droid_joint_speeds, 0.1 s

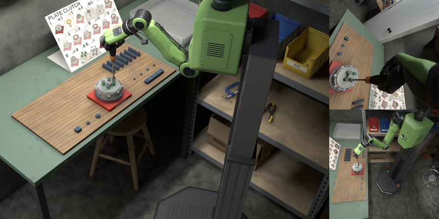R joints 9 5 130 -91 -40, 499 -209 1160, 28 -46 -85, 86 50 1, 23, tips 16 26 124, 24 62 125, 6 64 125, -10 43 56. Torso joints 928. Base. Camera -8 1325 2317, 12 -72 -69, -98 -20 4

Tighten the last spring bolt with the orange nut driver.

[0.15, 0.03, -0.09, -0.23, 0.41, 0.92, -0.004, 0.012, -0.004, -0.003, -0.013, -0.001, 0.005, -0.010, -0.007, 0.000, 0.000, 0.000, 0.000, 0.000, 0.000, 0.00]
